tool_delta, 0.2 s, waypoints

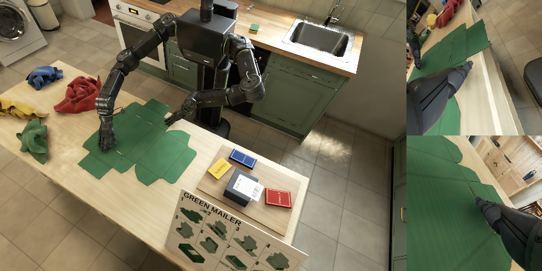R -431 957 655, 0 100 6, -3 6 -100, 28, tips 46 87 62, 22 123 79, 3 133 79, -15 124 80, -34 103 72. L -70 944 774, 21 98 -2, 97 -21 -10, 28, tips 47 -88 62, 23 -121 81, 6 -134 78, -15 -124 80, -34 -104 70. Base. Camera 1769, 4 81 59, 100 -5 0

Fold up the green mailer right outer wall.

R488441513506500493486t500500500i500498502m501494507r499501496l500500500 L474540519496501499485t500500500i500501501m496512514r500503502l500500500 B500501500
